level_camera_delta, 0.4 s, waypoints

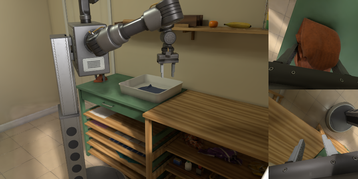R 173 372 1260, 0 100 0, -99 0 -12, 48. L -366 690 2246, 7 99 12, 87 0 -50, 83. Base. Camera 704, -1 34 94, 100 4 0

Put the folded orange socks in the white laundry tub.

R500500500 L499500500500501500497 B500500500
